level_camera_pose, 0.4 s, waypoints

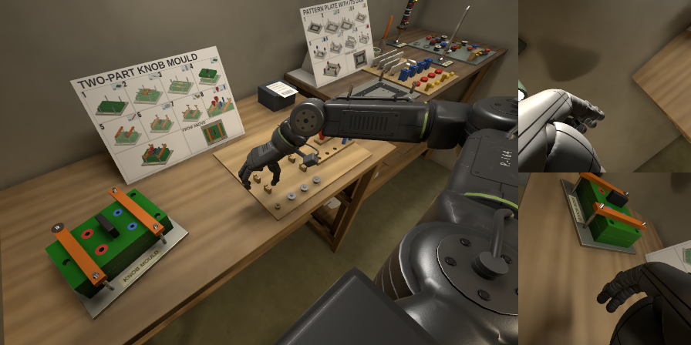R 5 444 397, 0 100 0, -100 0 -8, 48, tips 12 9 104, 20 70 105, 5 70 106, -8 34 56, -18 33 50. L -531 197 40, 0 100 0, 62 0 -78, 81, tips 13 10 103, 18 -89 104, 3 -90 105, -11 -90 102, -24 -88 86. Base. Head -38 46. Camera 542, 0 72 70, 100 0 0
R501611349500600500400500492048t500500500i500500500m500500500r500500500l500500500 L367549260500600500562500422081t500500500i500500500m500500500r500500500l500500500 B500500500 E500500

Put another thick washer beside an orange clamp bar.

R522619355501600500401501487049l499500499
